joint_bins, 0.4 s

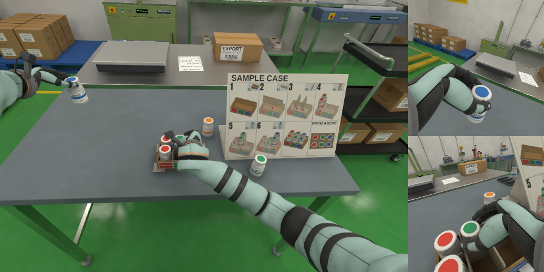R joints 40 21 -33 93 9 -85 150, 636 -123 77, 67 41 -61, 51 -86 -1, 45, tips 12 10 105, 18 67 105, 3 68 105. L joints 67 31 -16 63 59 -57 82, 768 167 262, 39 -74 -54, -88 -47 0, 33, tips 13 -14 104, 18 -60 105, 3 -60 105. Torso joints 223. Base. Head -18 36. Camera 156 -27 570, 67 -25 -70, -31 -95 5

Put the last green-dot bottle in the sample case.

121 131 143 157 143 105 117 177 128 125 128 128 133 128 128 132 128 128 128 128 128 128 128 128 57 127 128 129 128 128 128 128 128 128 128 128 128 128 128 128
